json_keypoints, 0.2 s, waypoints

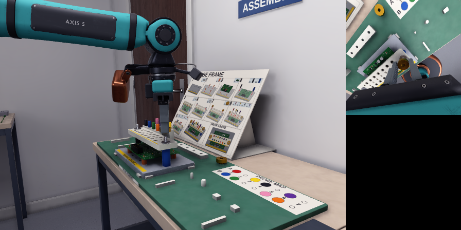R 510 -143 127, 0 0 -100, -53 -85 0, 29. Camera 178 -729 265, 51 84 -16, 85 -52 -3
{"arm": {"points": [509.8, -143.3, 246.9, 522.6, -122.7, 126.9, 496.9, -164.2, 126.9]}}

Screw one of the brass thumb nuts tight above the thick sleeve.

{"arm": {"points": [509.7, -143.9, 239.8, 515.0, -135.3, 119.8, 504.4, -152.5, 119.8]}}
